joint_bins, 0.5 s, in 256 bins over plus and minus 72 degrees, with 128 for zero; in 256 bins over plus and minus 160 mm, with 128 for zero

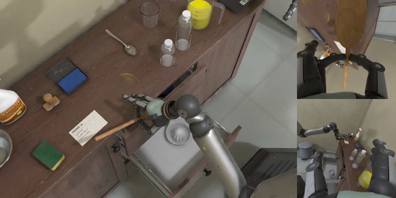R joints 33 47 -6 108 -64 31 126, 538 -138 1100, 17 98 -7, 91 -13 39, 126, tips 0 -75 145, 23 74 147, 0 74 147, -23 74 147. L joints 13 25 -1 114 12 -89 -20, 617 434 879, 58 39 -71, -81 32 -49, 4, tips 0 14 128, 23 -77 145, 0 -8 129, -23 -88 141. Torso joints 653. Camera 219 738 2017, 33 -30 -89, -69 -72 -2

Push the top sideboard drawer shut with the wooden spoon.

128 128 128 128 128 128 128 255 128 128 128 128 128 128 128 128 128 128 128 128 118 148 110 135 149 124 172 0 128 128 128 128 128 128 128 128 128 128 128 128 128
